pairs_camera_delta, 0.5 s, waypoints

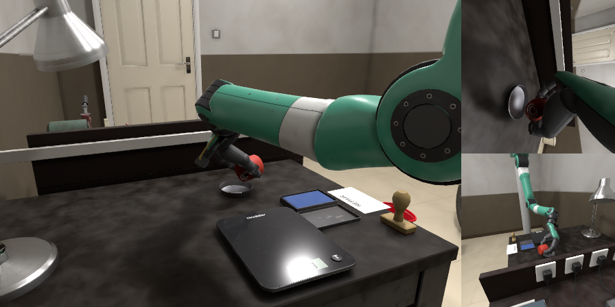R 37 36 806, 59 58 57, -56 -22 80, 53, tips 22 20 153, 30 92 154, 6 93 154. Camera 327, -1 -96 -29

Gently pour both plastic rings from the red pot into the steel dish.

position x=-7 y=+3 z=-1 rotation rx=+0.5 ry=+2.4 rz=-11.5 grip=-15 thumb thumb_x=+0 thumb_y=+9 thumb_z=-2 index index_x=+0 index_y=-6 index_z=-1 middle middle_x=+0 middle_y=-3 middle_z=-1
